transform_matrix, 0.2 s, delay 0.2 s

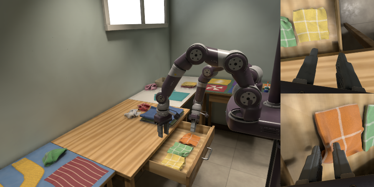R 402 -164 727, 0 51 -86, 0 86 51, 23. L 440 269 926, 1 0 -100, 33 94 0, 36. Base. Camera 29 1100 1485, 52 -79 -32, -85 -53 -7
right matrix: -1.000 -0.001 0.003 0.402 0.001 0.860 0.510 -0.164 -0.003 0.510 -0.860 0.727; gripper: 0.023
left matrix: -0.943 0.332 0.008 0.440 0.332 0.943 -0.004 0.269 -0.009 -0.001 -1.000 0.926; gripper: 0.036
base: 0.000 0.000 0.000

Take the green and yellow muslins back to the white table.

right matrix: -1.000 0.002 0.000 0.401 0.002 0.900 0.437 -0.166 0.001 0.437 -0.900 0.749
left matrix: -0.943 0.332 0.007 0.440 0.332 0.943 -0.005 0.269 -0.009 -0.002 -1.000 0.926
